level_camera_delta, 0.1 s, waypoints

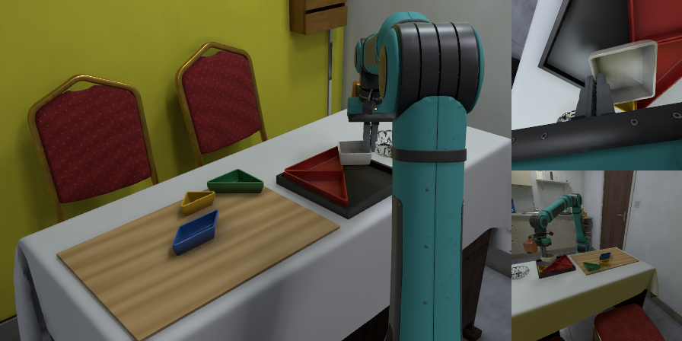R 254 578 1223, -1 100 0, -100 -1 6, 3. Camera 672, -2 46 89, 100 4 0

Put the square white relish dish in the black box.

R517510517500502500497
